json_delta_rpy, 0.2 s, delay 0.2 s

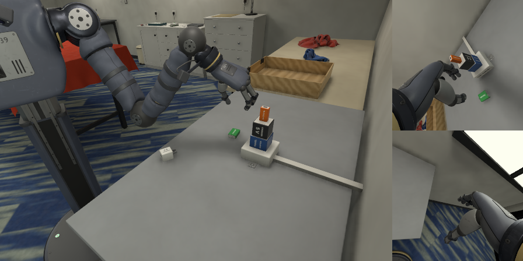R 509 2 269, 0 0 -100, 100 0 0, 96, tips 15 -12 123, 21 106 124, 4 106 125, -13 107 122, -28 104 102. L 440 548 154, -17 36 -92, -89 -45 -1, 47, tips 15 -16 124, 24 -78 125, 6 -78 125, -10 -41 66, -22 -39 60. Camera 889 145 449, -73 41 -55, 53 85 -6

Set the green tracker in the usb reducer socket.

{"left": {"position": {"x": -12.5, "y": 8.1, "z": -33.5}, "rotation": {"roll": -7.0, "pitch": -3.5, "yaw": 0.6}}}
